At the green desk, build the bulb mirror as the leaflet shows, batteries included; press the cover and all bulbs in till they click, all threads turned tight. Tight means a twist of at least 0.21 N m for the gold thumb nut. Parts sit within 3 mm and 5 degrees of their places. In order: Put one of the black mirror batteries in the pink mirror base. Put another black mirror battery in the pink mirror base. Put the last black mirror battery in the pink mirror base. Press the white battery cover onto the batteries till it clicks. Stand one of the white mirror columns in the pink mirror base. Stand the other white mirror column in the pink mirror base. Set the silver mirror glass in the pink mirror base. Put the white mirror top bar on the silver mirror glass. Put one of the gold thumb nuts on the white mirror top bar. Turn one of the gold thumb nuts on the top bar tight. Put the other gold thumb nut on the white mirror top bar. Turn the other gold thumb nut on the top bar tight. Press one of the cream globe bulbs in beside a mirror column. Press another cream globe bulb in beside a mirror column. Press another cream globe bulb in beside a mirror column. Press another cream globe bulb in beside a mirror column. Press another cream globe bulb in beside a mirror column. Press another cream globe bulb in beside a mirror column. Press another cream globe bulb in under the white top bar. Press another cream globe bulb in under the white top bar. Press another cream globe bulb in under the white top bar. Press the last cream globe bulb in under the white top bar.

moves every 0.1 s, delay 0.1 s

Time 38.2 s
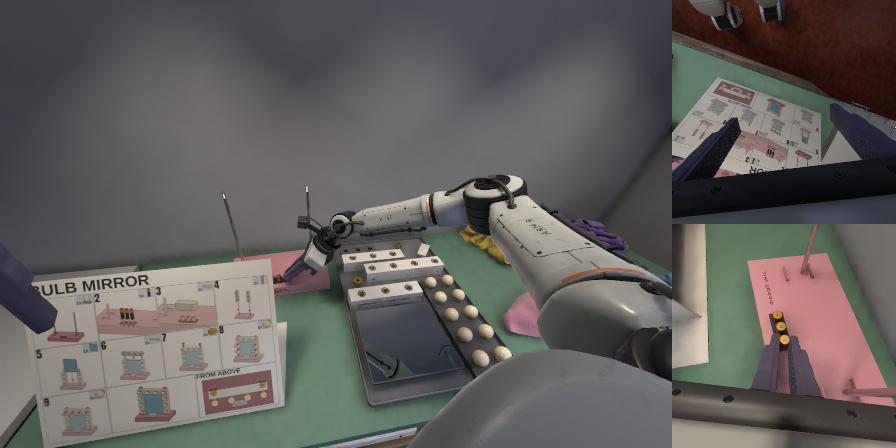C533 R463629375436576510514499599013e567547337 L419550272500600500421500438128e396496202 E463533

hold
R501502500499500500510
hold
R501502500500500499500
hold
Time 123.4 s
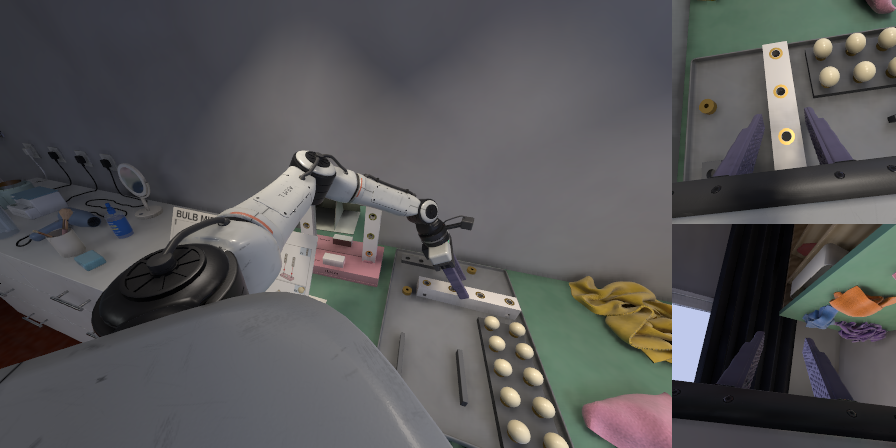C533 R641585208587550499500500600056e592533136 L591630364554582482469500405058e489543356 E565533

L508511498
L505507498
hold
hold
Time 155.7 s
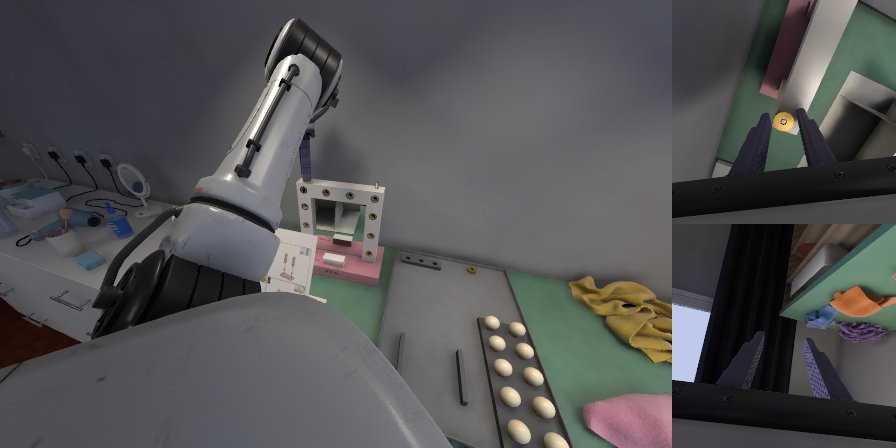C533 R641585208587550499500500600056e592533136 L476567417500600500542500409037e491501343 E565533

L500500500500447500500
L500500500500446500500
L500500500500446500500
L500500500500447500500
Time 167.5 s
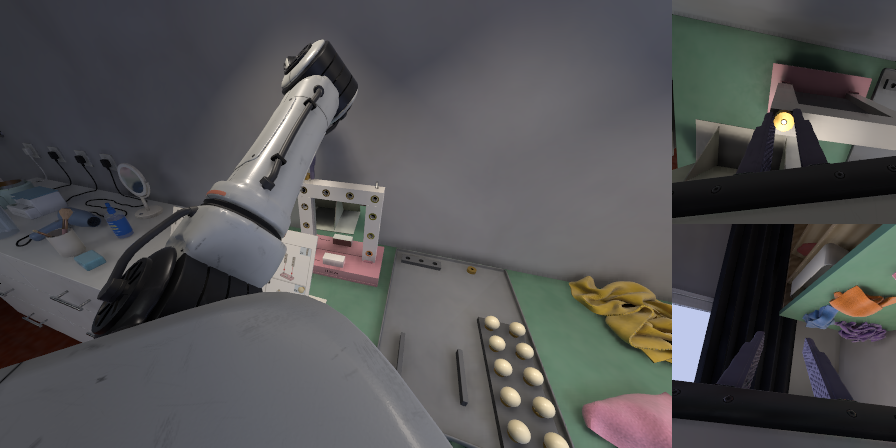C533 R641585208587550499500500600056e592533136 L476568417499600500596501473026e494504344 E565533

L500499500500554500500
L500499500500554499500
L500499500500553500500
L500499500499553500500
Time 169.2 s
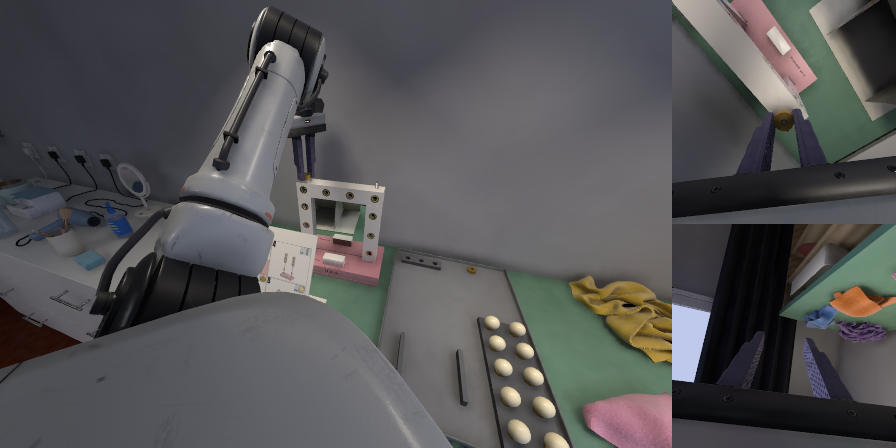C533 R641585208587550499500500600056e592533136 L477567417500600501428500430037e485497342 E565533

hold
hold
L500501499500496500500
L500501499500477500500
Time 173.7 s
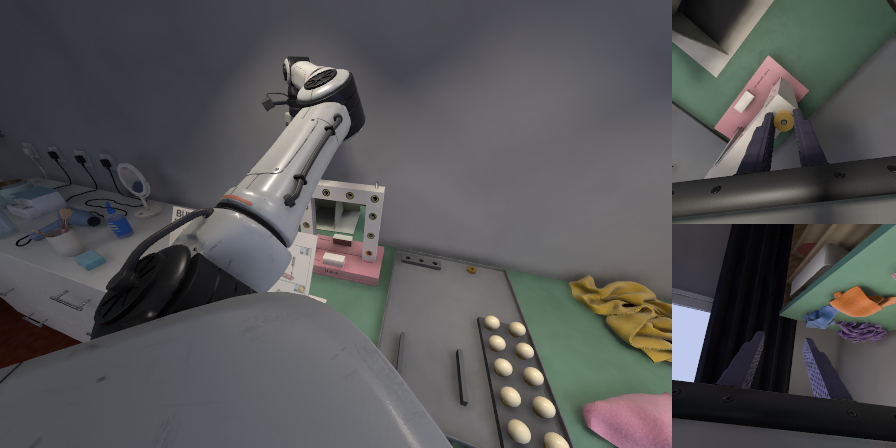C533 R641585208587550499500500600056e592533136 L476568417500600500464500593026e498511346 E565533

L500499500500554500500
L500499500500553500500e496491498
L500499500500553500500
L500499500500554500500
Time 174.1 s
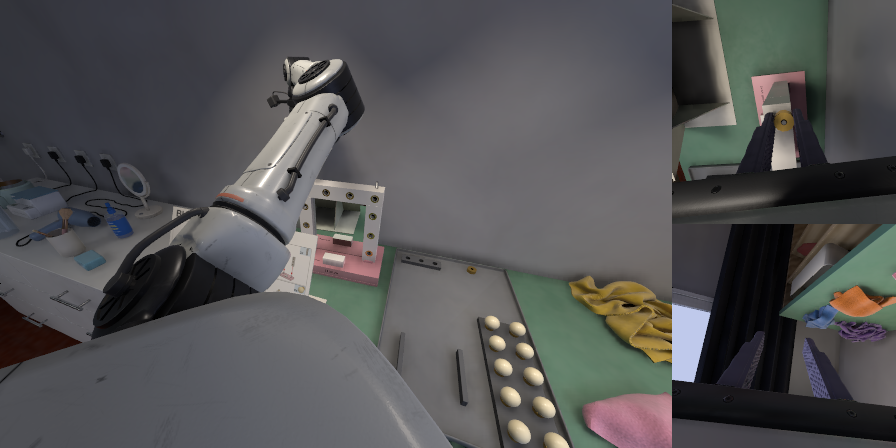C533 R641585208587550499501500600056e592533136 L477568417500600500551500586026e497509345 E565533

L500499499500554500500
L500499499500553500500
L500499500499553500500
L500499500499554500500
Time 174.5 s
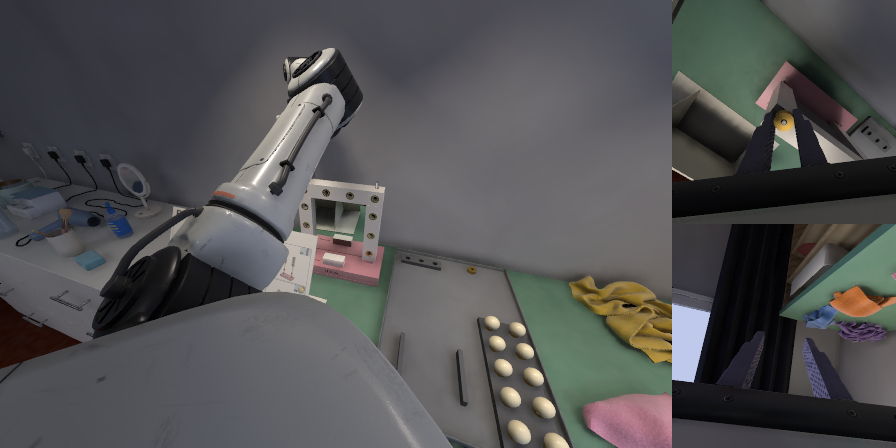C533 R641585208587550499500500600056e592533136 L476568417500600500595500532026e496506345 E565533

L500499500500554500500
L500499500500553500500
L500499500500553500500
L500499500500553500500e491491498
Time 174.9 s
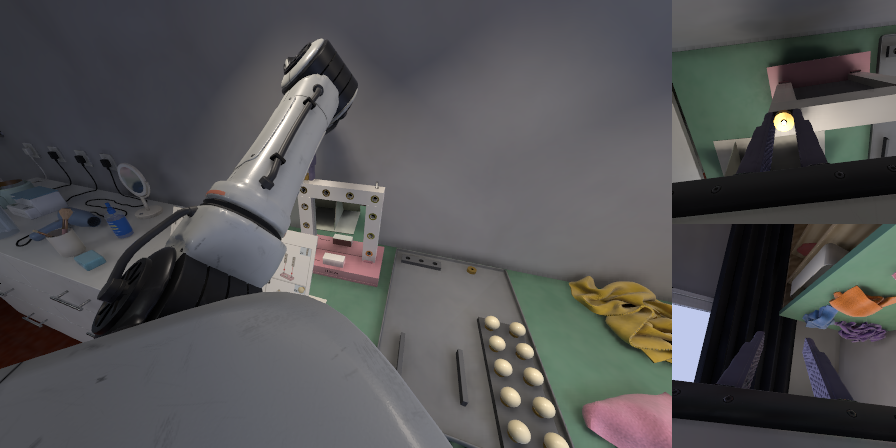C533 R641585208587550499500500600056e592533136 L476568417499600500584501446026e494504344 E565533

L500499500500554500500
L500499500500554500500
L500499500500553500500
L500499500500553500500
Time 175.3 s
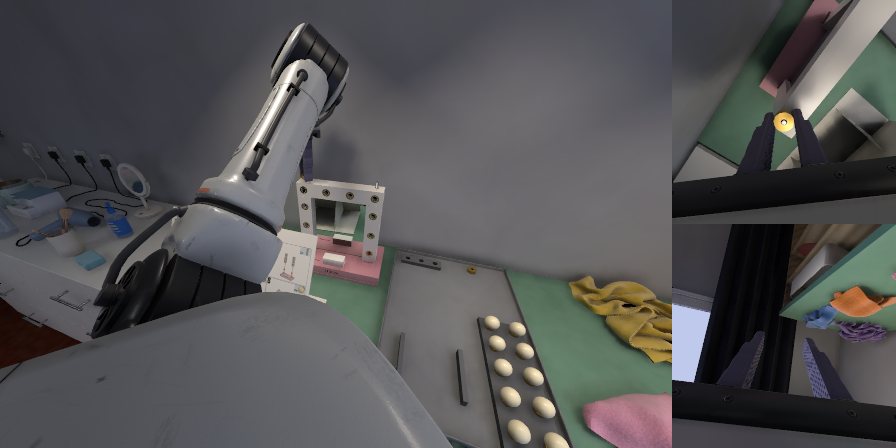C533 R641585208587550499500500600056e592533136 L476568417499600501528501404026e491500343 E565533

L500499500500554500500
L500499500499554500500
L500499500499553500500
L500499500500549500500
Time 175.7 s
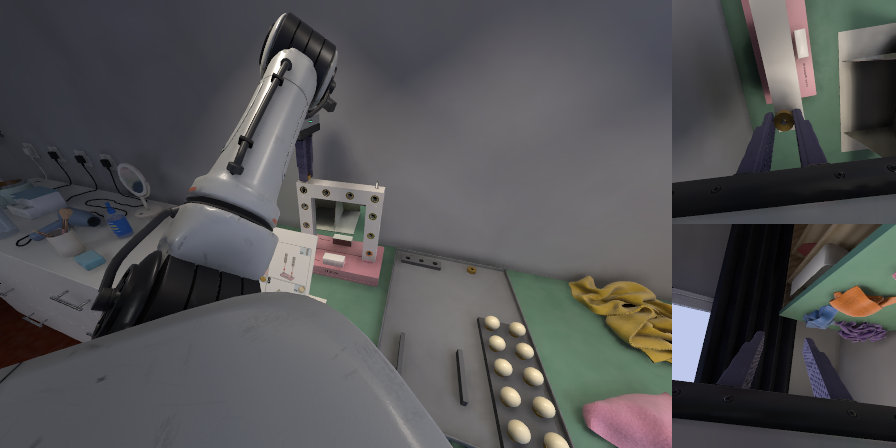C533 R641585208587550499500500600056e592533136 L476568417500600501450500413026e487498342 E565533

L500498500500531500500
hold
L500498500500502500500
hold
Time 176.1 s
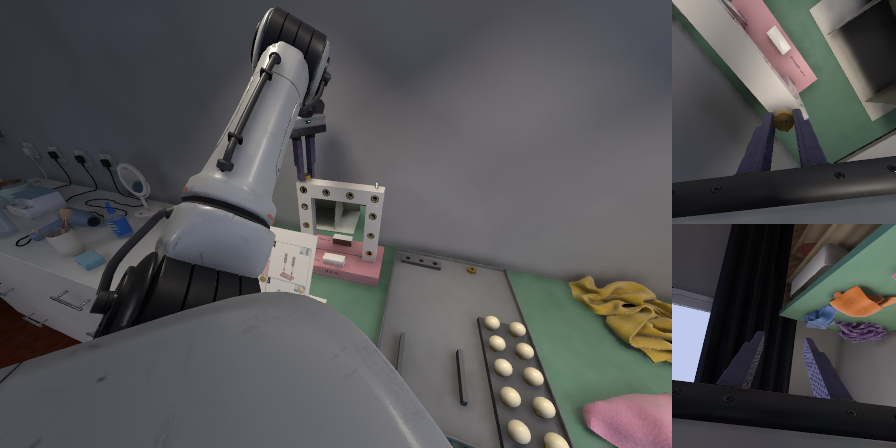C533 R641585208587550499500500600056e592533136 L476568417500600501428500430026e486497342 E565533

hold
L500498500500500500511
hold
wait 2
L500500499
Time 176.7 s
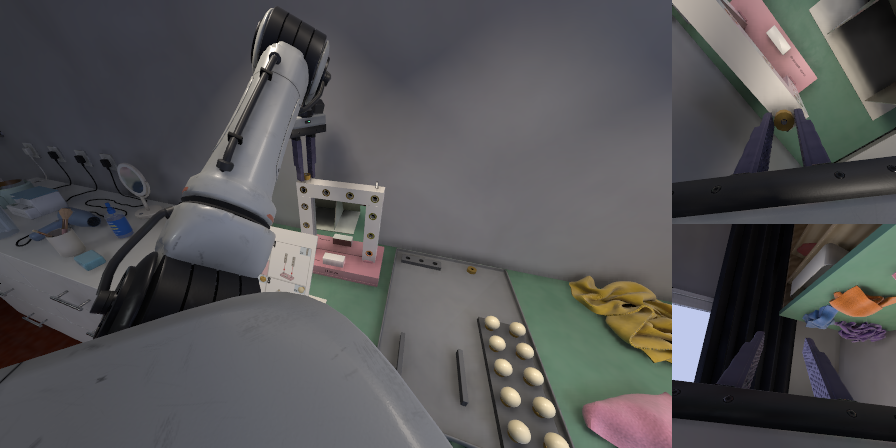C533 R641585208587550499501500600056e592533136 L477567417500600501428501430037e486497342 E565533

hold
hold
L500501499
L500501499499496500500
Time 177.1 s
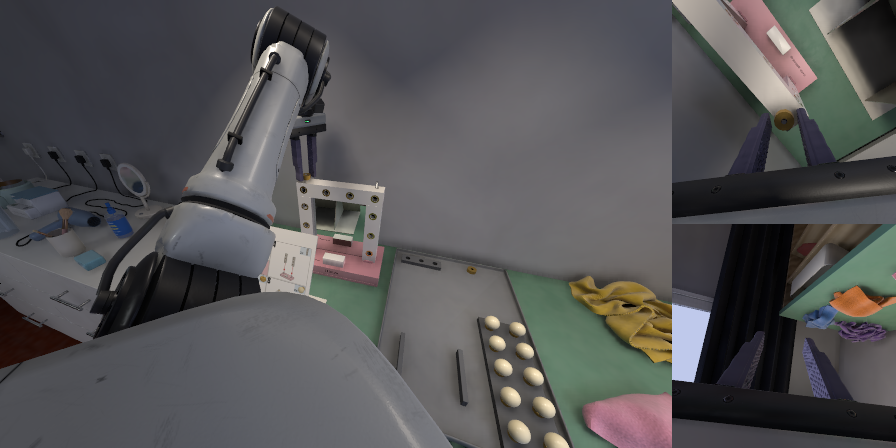C533 R641585208587550499500500600056e592533136 L477568417500600501428500430037e486497342 E565533

L500501500500477500500
L500501500500457500500
L500500500500449500500
L500500500500447500500e506504501
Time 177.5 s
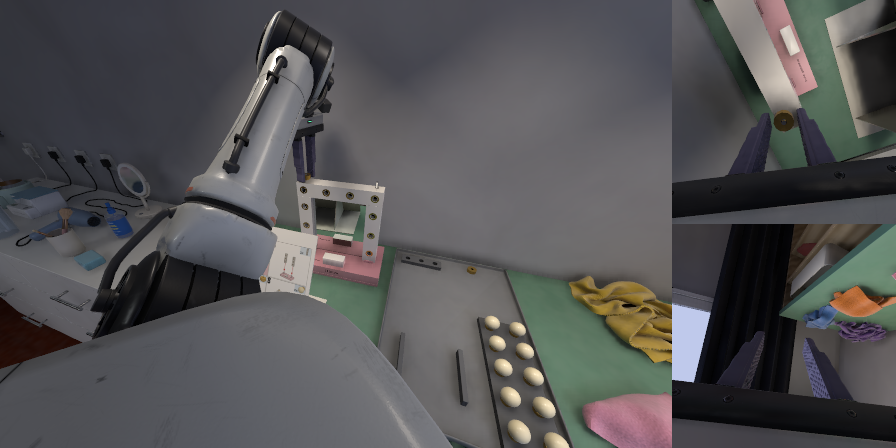C533 R641585208587550499500500600056e592533136 L477568417500600500464500407037e489499343 E565533

L500500500500446500500
L500500500500447500500
L500500500500447500500
L500500500500447500500
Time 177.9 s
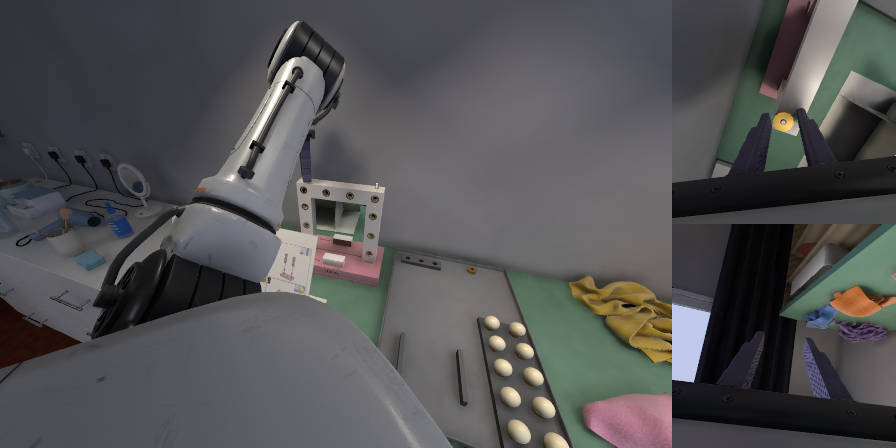C533 R641585208587550499500500600056e592533136 L477568417500600500542500409037e491502343 E565533

L500500500500447500500
L500500500501446500500
L500500500501446500500
L500500500500447500500
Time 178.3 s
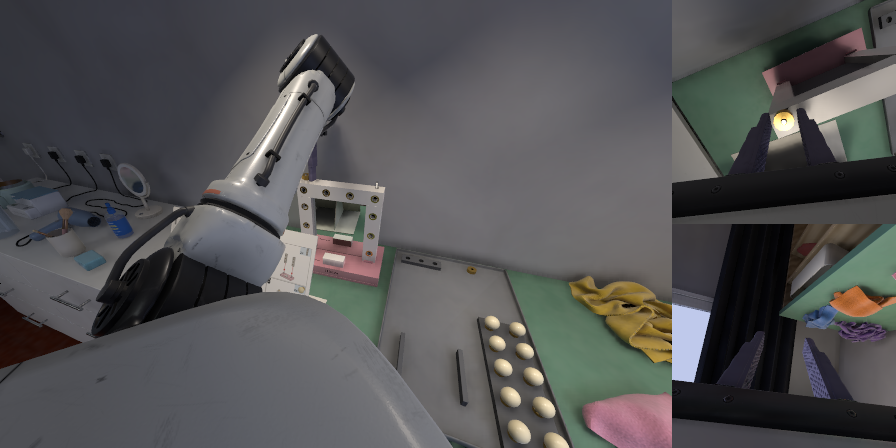C533 R641585208587550499500500600056e592533136 L476568417500600500595500468037e495504344 E565533

L500500500499447500500
L500500500500447500500
L500500500500447500500
L500500500500447500500e501504502
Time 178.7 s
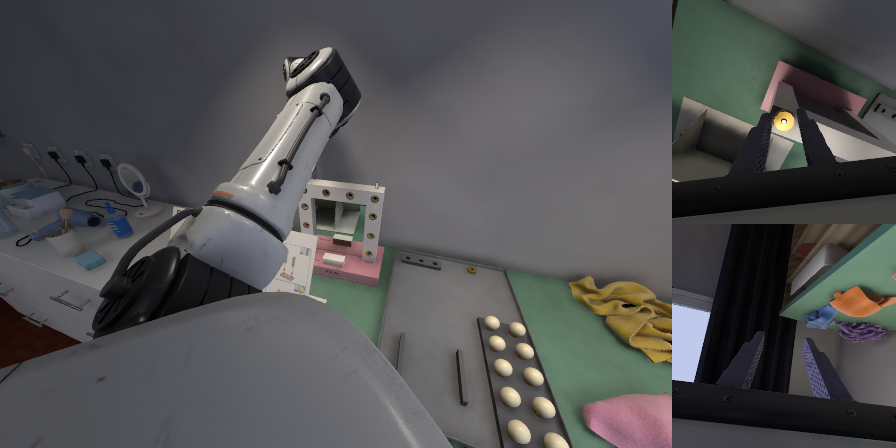C533 R641585208587550499500500600056e592533136 L477568417500600500589500546037e497508345 E565533

L499501500500446500500
L500500500500446500500
L501500500499447500500
L500500500499447500500
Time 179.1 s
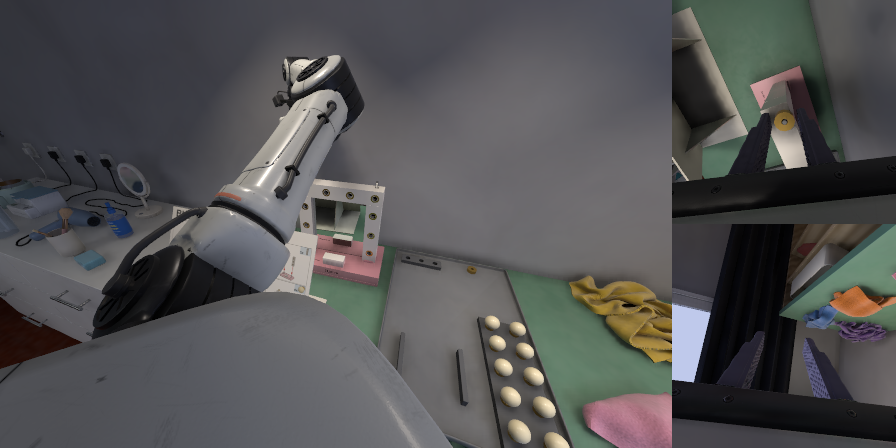C533 R641585208587550499500500600056e592533136 L477568417500600500528500596037e498510346 E565533

L499500500500447500500
L500500500500447501500
L501500500500446500500
L500501500500446500500
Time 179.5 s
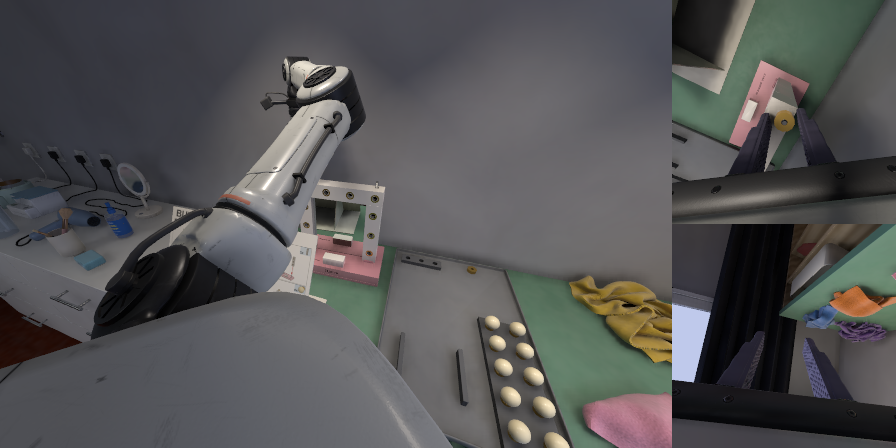C533 R641585208587550499500500600056e591533136 L477568417500600500442500581037e499512346 E565533

L500500500500447500500
L500500500500451500500
L500500500500469500500
L500500500
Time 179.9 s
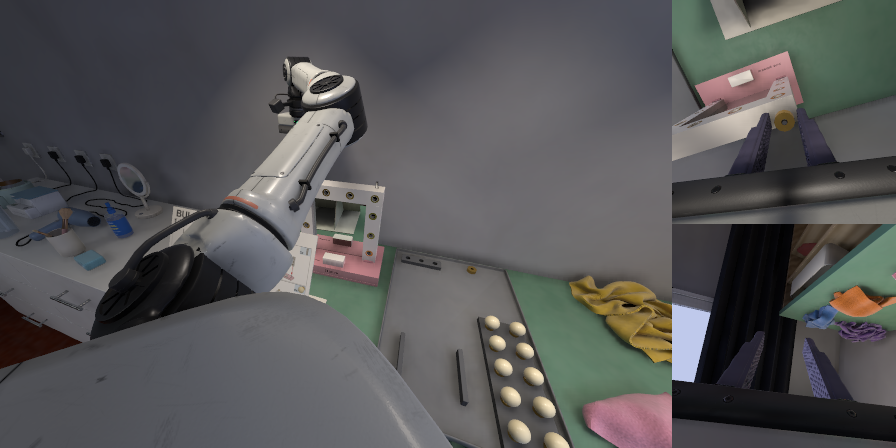C533 R641585208587550499501500600056e592533136 L477568417500600500405500531037e500514347 E565533

L500500500499498500500
L500500500500500500463
hold
hold
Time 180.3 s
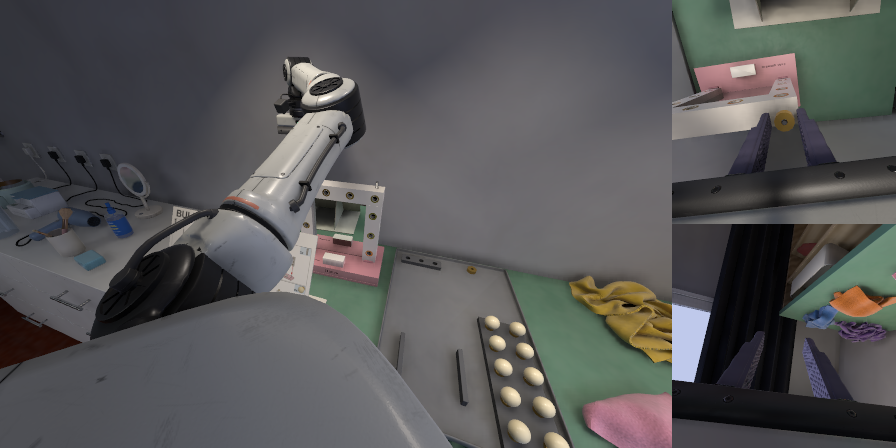C533 R641585208587550499500500600056e592533136 L477568417500600500404500527037e500514346 E565533

hold
hold
hold
L500500500499504499500
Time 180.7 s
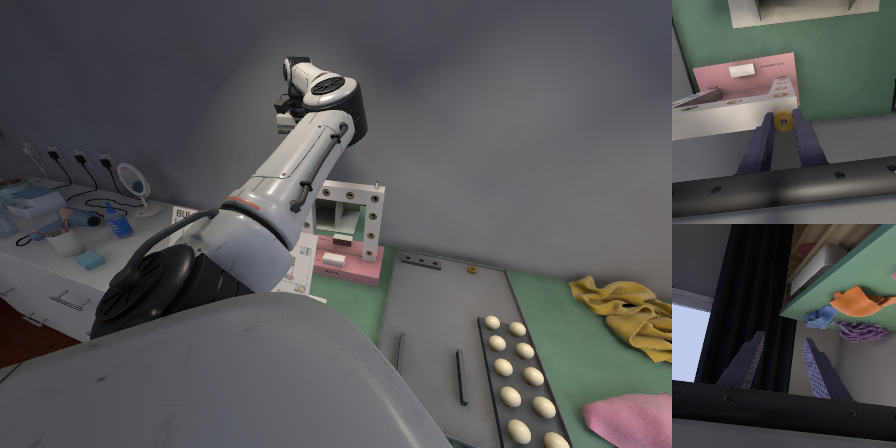C533 R641585208587550499500500600056e592533136 L477568417500600501404500527026e500514347 E565533

L500500500499523499500
L500500500500543500500e498493498
L501500500500552500500
L501500500500554500500
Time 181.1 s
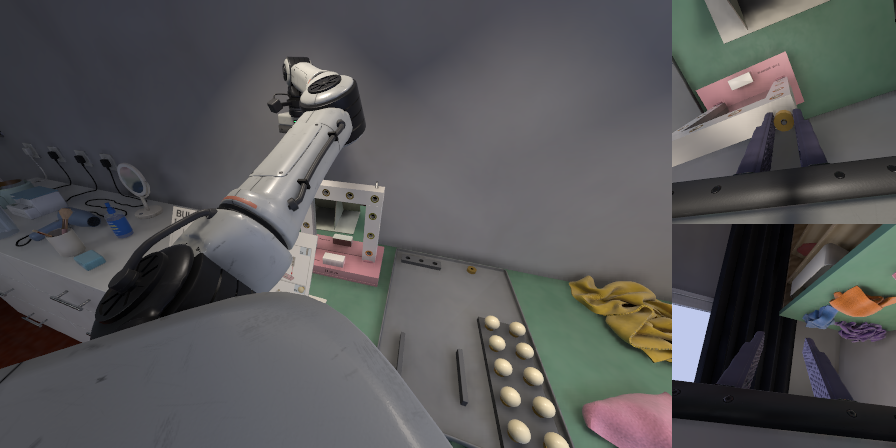C533 R641585208587550499500500600056e592533136 L477568417500600500431500572026e499512346 E565533

L500500500500554500500
L500500500500555500500
L500500500500555499500
L500500499500554500500
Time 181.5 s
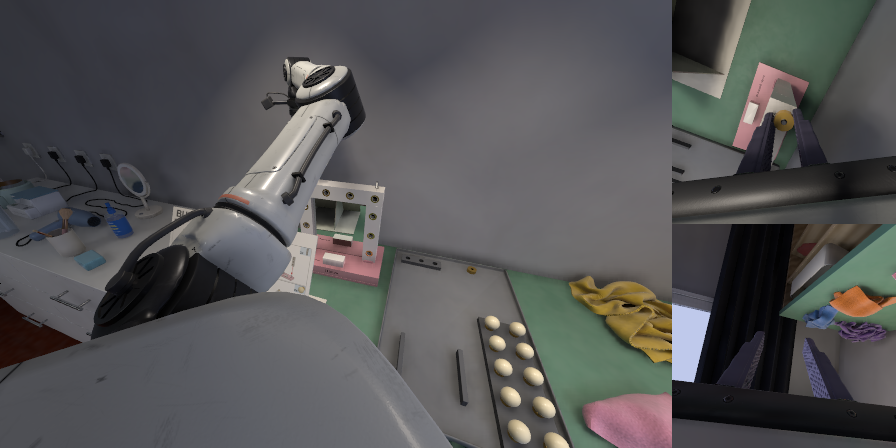C533 R641585208587550499501500600056e592533136 L476568417500600500496500600026e498510346 E565533

L500500499500554500500
L500500499499555500500
L500500499499555500500
L500500499499554500500e494491498
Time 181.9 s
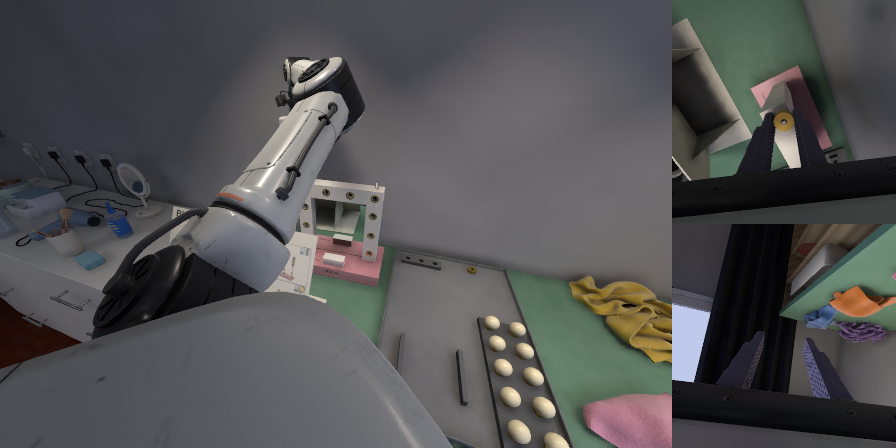C533 R641585208587550499500500600056e592533136 L476568417500600500570500571026e497508345 E565533

L500500499499554500500
L500500499499554500500
L500500499499554500500
L500499499499555500500
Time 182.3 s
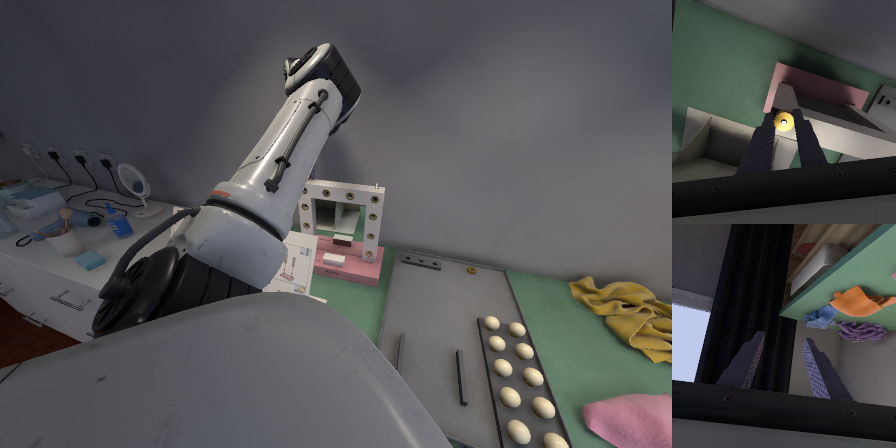C533 R641585208587550499500500600056e592533136 L476568417500600500599500488026e495505344 E565533

L500499499500555500500
L500499499500554500500
L500499499500554500500
L500499499500554500500
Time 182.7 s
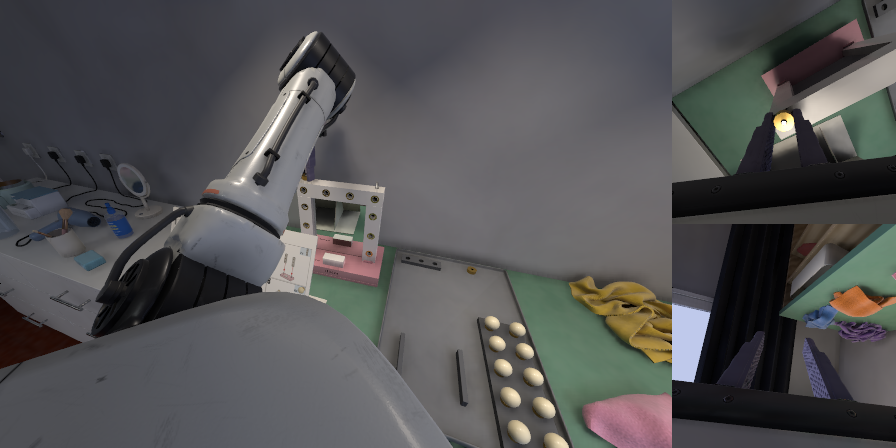C533 R641585208587550499500500600056e592533136 L477568417500600501558501419026e492502343 E565533

L500499499500555500500
L500499499500555500500
L500499500500554500500e488494499
L500499500500551500500
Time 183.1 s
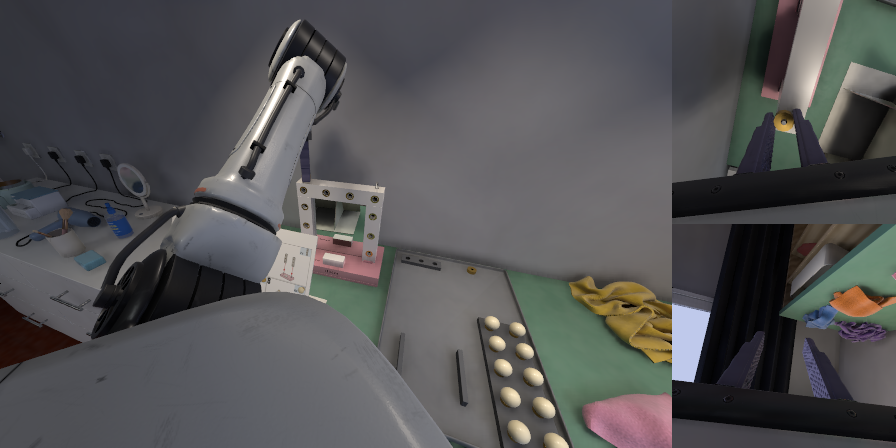C533 R641585208587550499500500600056e592533136 L476568417500600501481500402026e489499342 E565533

L500499500500533500500
L500499500500513500500
hold
hold
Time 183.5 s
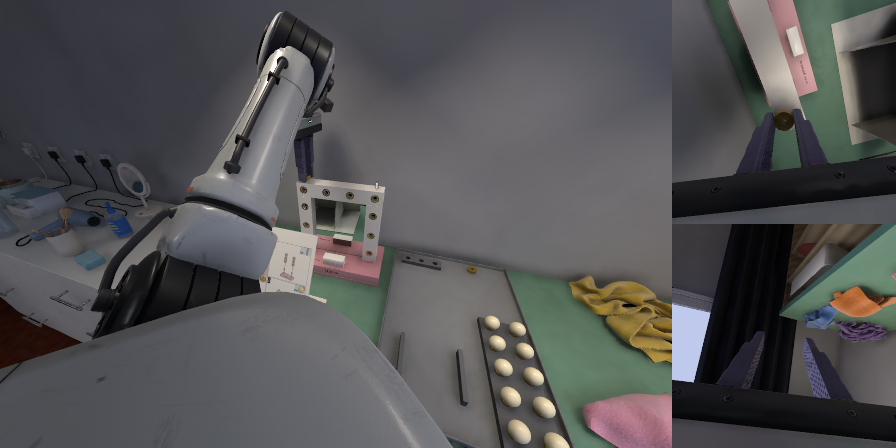C533 R641585208587550499500500600056e592533136 L476568417500600500455500411026e487498342 E565533

L501499499500502500511
hold
hold
hold
hold
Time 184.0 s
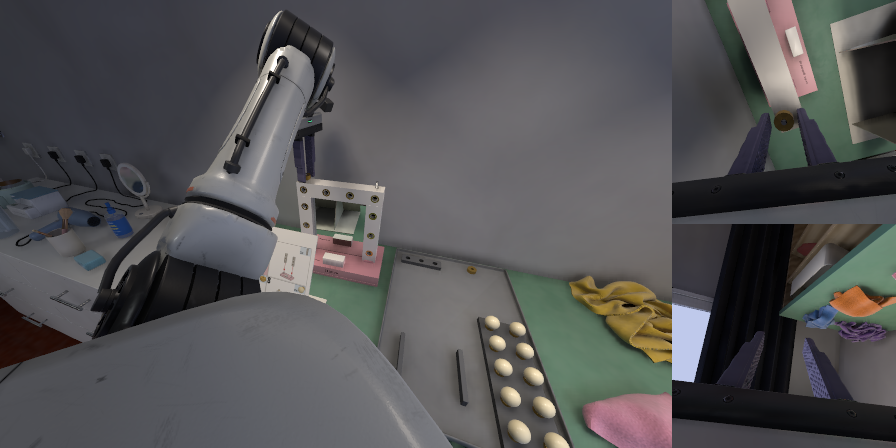C533 R641585208587550499501500600056e592533136 L477568417500600501454500411037e487498342 E565533

hold
L501494500
L503481499500499499500
L516474497502498496500
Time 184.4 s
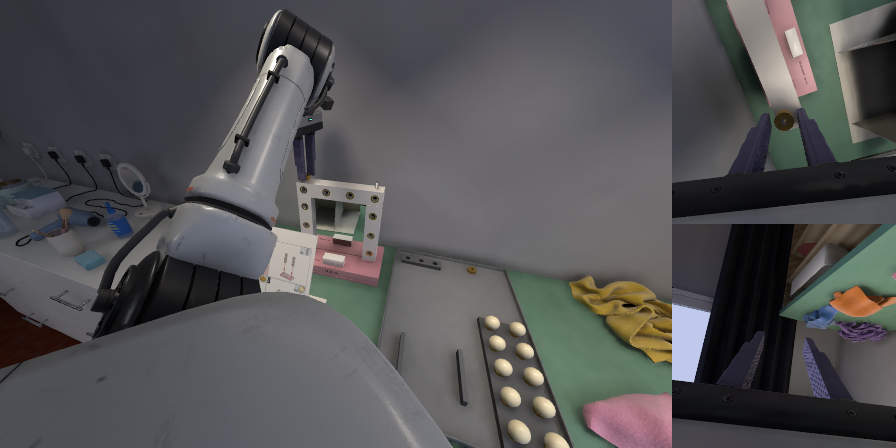C533 R641585208587550499500500600056e592533136 L477564417501600501454501411037e487497342 E565533

L537477492504496491500
L552482488505494487500
L556486486504493485500
L556490486501492485500
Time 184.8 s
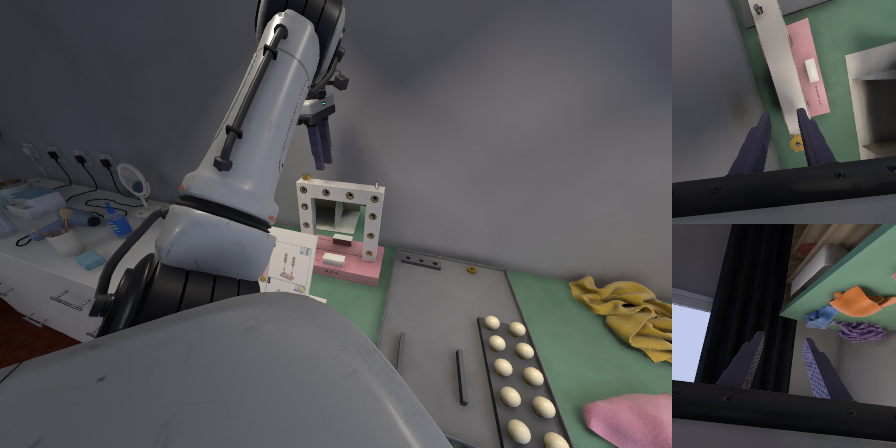C533 R641585208587550499501500600056e592533136 L500555412520598508464515408037e492488333 E565533

L556493485498490485500
L556499484496489486500
L556504484495488487500
L555509485495487489500e515498489
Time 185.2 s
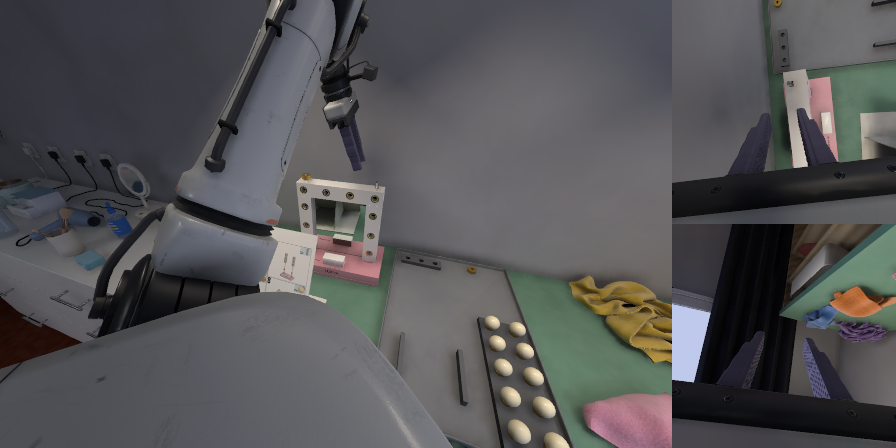C533 R641585208587550499501500600056e592533136 L522555406536593508481516403037e498485326 E565533

L553514487494487492500e517501490
L551519488494487494500e521506492
L550523489495487495500e525509492
L548526490495487496500
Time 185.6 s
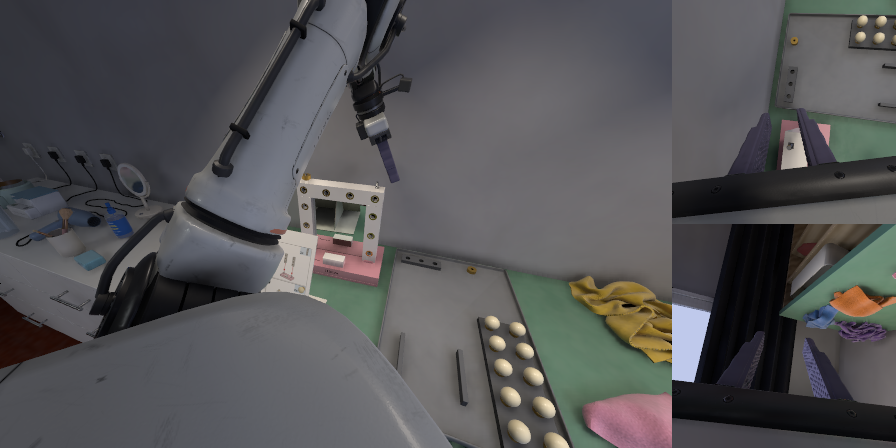C533 R641585208587550499501500600056e592533136 L547564401544590509505508400037e507487322 E565533

L546527491496487497500
L545530492497487498500
L544532493498487499500e532522489
L542533493499488500500e535528487
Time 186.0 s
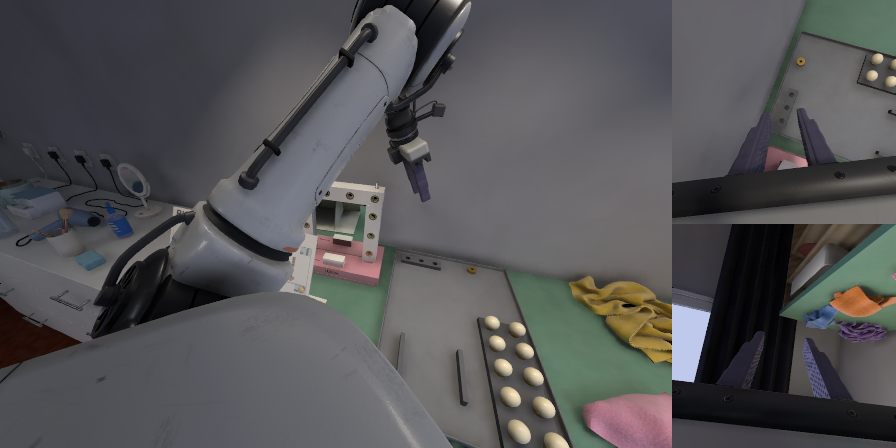C533 R641585208587550499501500600056e592533136 L564576398544589513523503403037e520495318 E565533

L541535494500488500500e535532486
L540536494500488499500e532534486
L539538494500488499500
L537539494501488498500
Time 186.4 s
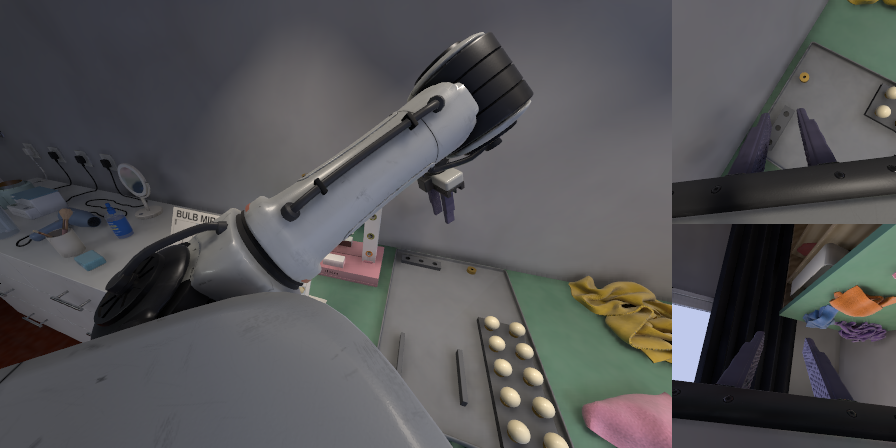C533 R641585208587550499501500600056e592533136 L582592395540589520540502408037e534510313 E565533

L536540494502488498500
L534541494503488498500
L533543493503489497500
L531544493503489495500
